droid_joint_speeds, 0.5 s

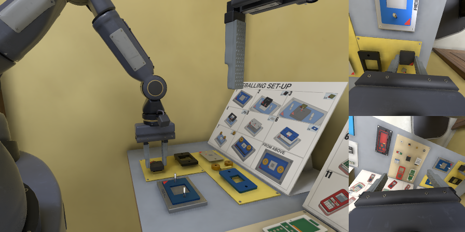R joints 8 -4 -2 110 -21 71 -4, 336 -335 1078, 0 0 -100, 0 100 0, 110. L joints -32 55 -18 100 -7 34 92, 451 53 836, 0 0 -100, -91 42 0, 40. Torso joints 534. Base. Camera 125 -402 1078, 65 74 -18, 75 -67 -2

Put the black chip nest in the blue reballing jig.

[0.00, 0.00, 0.00, 0.00, 0.00, 0.00, 0.00, 0.00, -0.31, 0.02, 0.02, -0.13, 0.08, 0.21, 0.23, 0.68, 0.000, 0.000, 0.000, 0.000]
